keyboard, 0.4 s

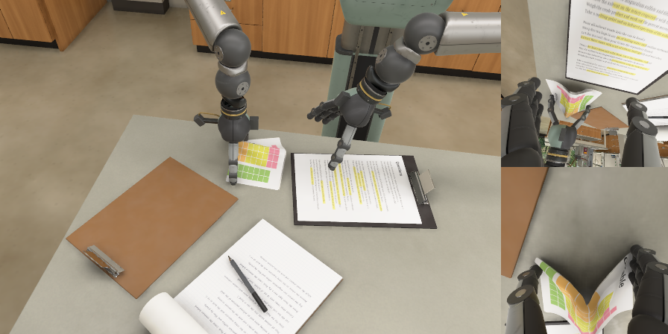R -39 768 760, 0 100 -1, 4 1 100, 126, tips 0 -76 143, 23 75 144, 0 77 143, -23 78 143. L 179 676 729, -47 88 2, 11 8 -99, 126, tips 0 76 145, 23 -74 146, 0 -74 147, -23 -74 147. Camera 781, 0 73 69, 100 0 0

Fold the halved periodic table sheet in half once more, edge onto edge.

R> x8 thumb 0 -7 -1 index 0 0 2 middle 0 -1 2 ring 0 0 1
